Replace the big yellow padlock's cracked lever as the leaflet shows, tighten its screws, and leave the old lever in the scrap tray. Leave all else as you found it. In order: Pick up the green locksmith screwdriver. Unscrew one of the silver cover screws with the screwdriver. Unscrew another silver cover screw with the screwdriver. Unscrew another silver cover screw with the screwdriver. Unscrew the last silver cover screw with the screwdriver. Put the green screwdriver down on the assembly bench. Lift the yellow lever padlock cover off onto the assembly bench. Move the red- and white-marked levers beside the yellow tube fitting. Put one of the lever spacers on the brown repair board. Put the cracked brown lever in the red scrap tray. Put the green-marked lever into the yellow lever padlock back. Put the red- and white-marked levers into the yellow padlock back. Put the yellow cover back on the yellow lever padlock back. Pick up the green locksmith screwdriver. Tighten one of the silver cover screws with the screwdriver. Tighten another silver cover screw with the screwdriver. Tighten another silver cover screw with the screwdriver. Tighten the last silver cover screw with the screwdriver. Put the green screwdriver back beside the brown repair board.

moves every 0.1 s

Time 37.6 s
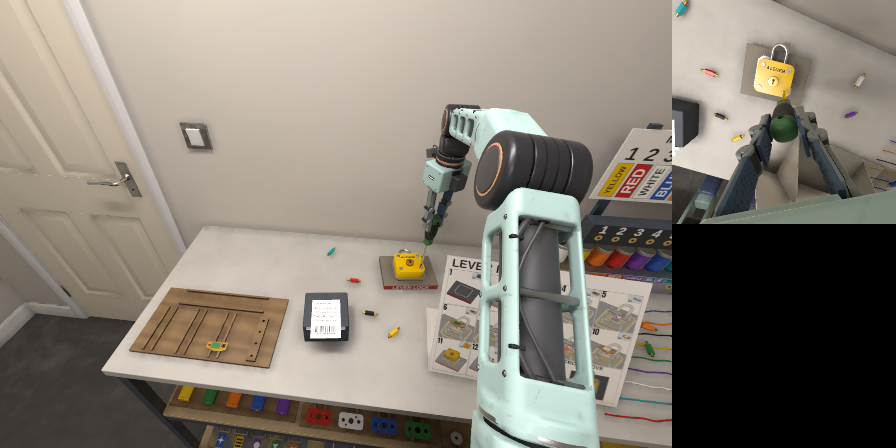C540 R569632412500600501582499557031e556546326

R500504498499445500500
R500504499499445500500
R501504499499445500500
R501504499499446500500
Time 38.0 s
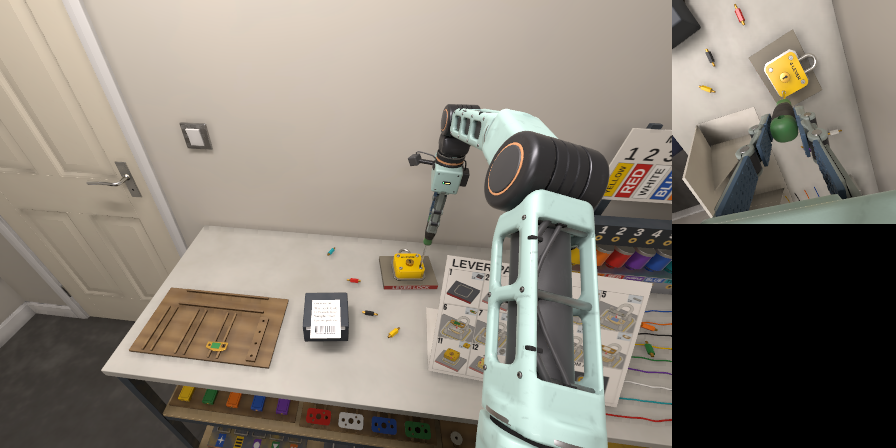C540 R569632412500600501515499599031e560547325

R501504498499445499500
R500504499499449499500
R501503499
R501500499499497500500
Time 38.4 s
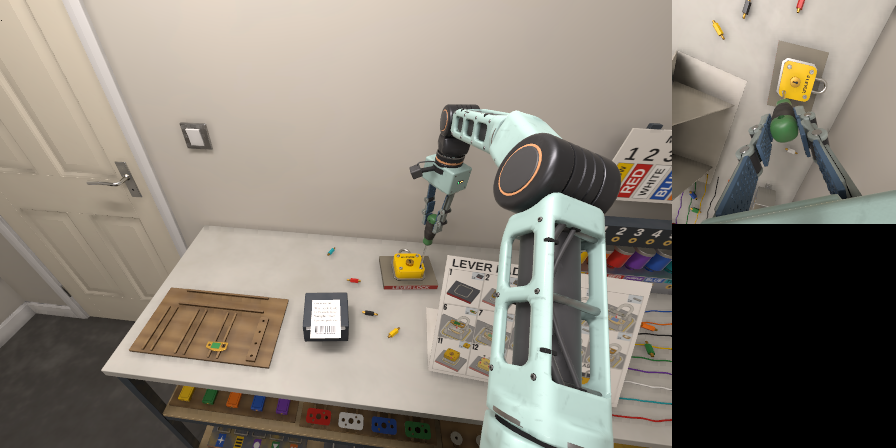C540 R569632412500600501453500588031e563547325

R501491499499504500500
R500482499499507500500
R500485500500525500500
R500494500500545500500
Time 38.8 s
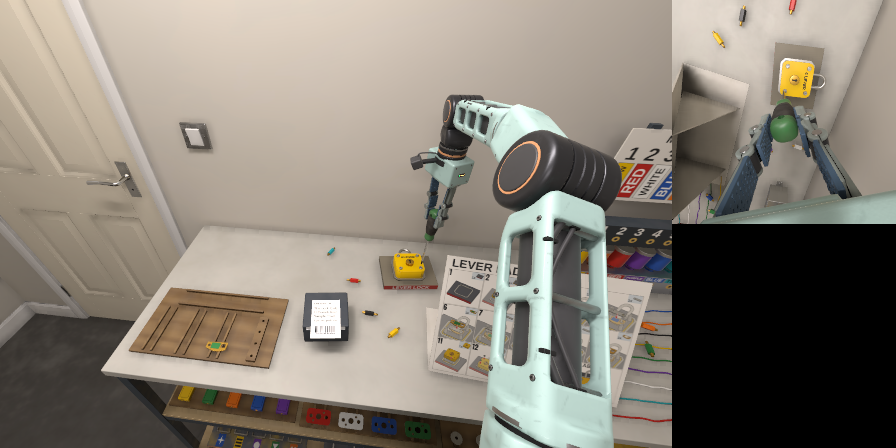C540 R569627411500600500471500596031e562546324

R500500500499554500500
R500500500499555500500
R500500500500554500500
R500499500500555500500
